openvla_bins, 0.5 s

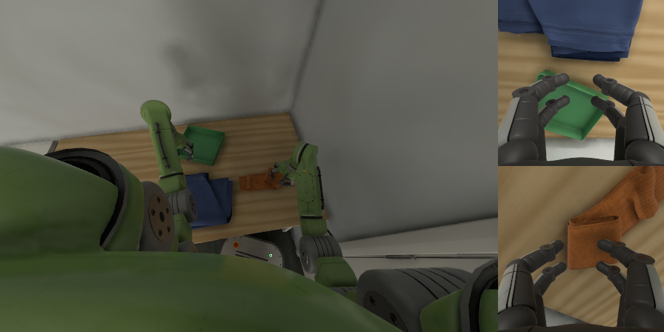R 154 56 803, -16 38 91, -83 -56 8, 46, tips 19 -31 146, 18 31 147, -18 31 146, -18 -31 146. L -296 -44 745, -1 48 88, -99 14 -8, 32, tips 18 24 147, 18 -24 146, -18 -24 146, -18 24 146. Base. Camera 789, 0 -48 -88

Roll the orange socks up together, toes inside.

132 141 147 122 139 130 93 128 128 128 128 128 128 128 128 128 128 128 128 128 128 128 128 128 128 65 128 128 128 128 128 128 128 128 128 128 128 128 128 128 128
